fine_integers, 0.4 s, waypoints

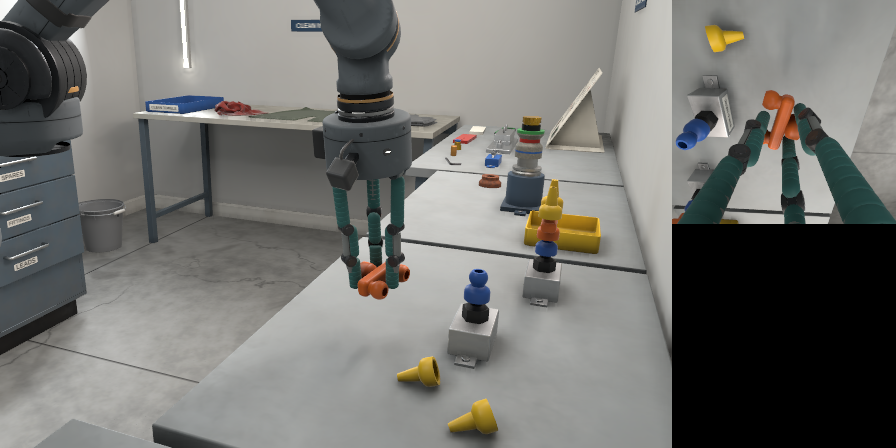R 370 -435 88, 12 -4 -99, -68 72 -11, 37. Camera -302 -646 369, 89 35 -30, 37 -93 1
36954,-43545,8751,-11246,28283,-1245,3656

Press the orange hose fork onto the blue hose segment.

40533,-48039,12835,-11979,27549,-8216,80
